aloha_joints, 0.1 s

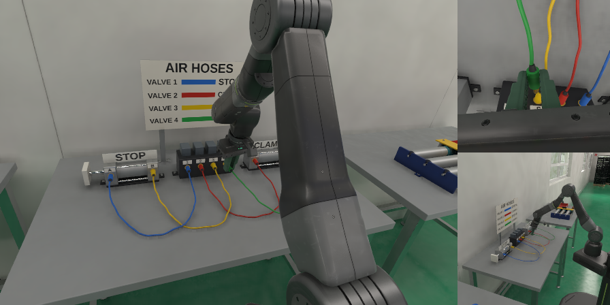R joints -29 45 81 6 41 -17, 598 237 950, 19 17 -97, -67 74 0, 15. Torso joints 498. Base. Camera -175 147 1423, 87 11 -47, 16 -98 7
[-0.501, 0.777, 1.406, 0.098, 0.708, -0.302, 0.13, 0.498, 0.000, 0.000, 0.000]

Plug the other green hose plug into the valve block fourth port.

[-0.485, 0.829, 1.343, 0.047, 0.706, -0.153, 0.00, 0.498, 0.000, 0.000, 0.000]
